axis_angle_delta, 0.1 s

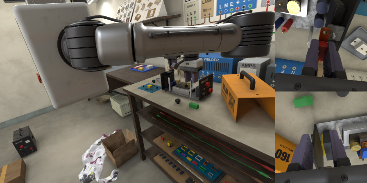R 517 -141 135, 0 0 -100, -6 100 0, 30. L 618 81 161, 0 0 -100, -6 100 0, 13. Base. Camera -65 -604 395, 46 81 -37, 83 -54 -16

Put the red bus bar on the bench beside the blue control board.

right position: 3.5 3.7 1.5; rotation: -0.79 0.60 0.11 0.1; gripper: 1.6
left position: -0.2 6.0 -0.5; rotation: 0.46 0.85 0.24 0.2; gripper: 0.0
base: 0.0 0.0 0.0
